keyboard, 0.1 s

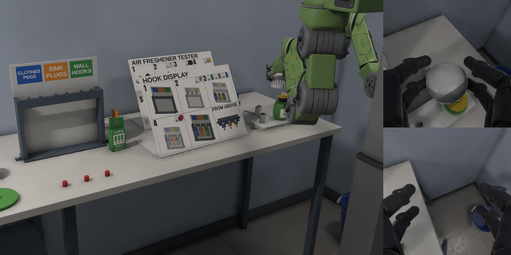R 637 411 1971, -12 67 74, 99 0 16, 88, tips 19 -52 147, 18 52 147, -18 52 147, -18 -52 147. L 390 483 1832, 0 62 78, 100 0 0, 45, tips 19 31 147, 18 -30 147, -18 -33 147, -18 33 147. Base. Camera 691, 1 37 93, 100 -3 0

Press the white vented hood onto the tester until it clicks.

L> d7 f2 w5 e1
